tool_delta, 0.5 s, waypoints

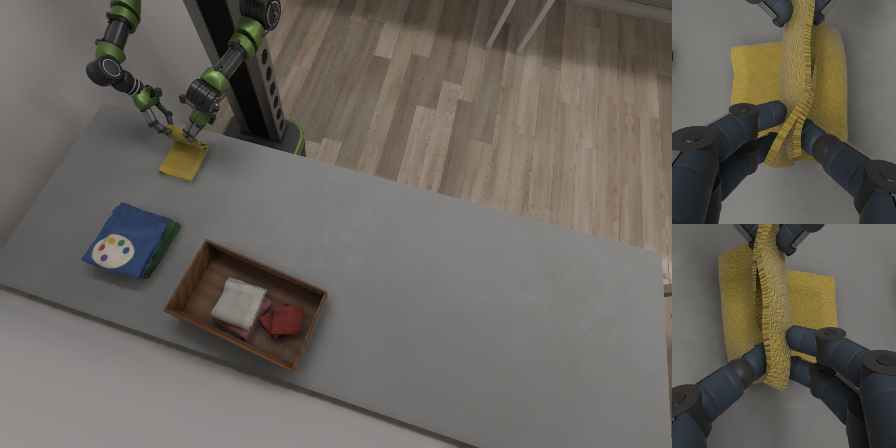R -601 950 706, 39 74 -54, -24 -49 -84, 4, tips 0 -14 146, 12 9 145, -12 6 147. L -512 950 678, -62 74 -25, 25 48 84, 3, tips 0 13 146, 12 -7 147, -12 -6 147. Base. Camera 1835, 1 94 34, 100 -1 0

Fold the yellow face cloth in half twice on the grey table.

R486527521509500506496t500513495i500495498m500490496 L488473522491500494497t500485494i500511495m500511495 B500500500
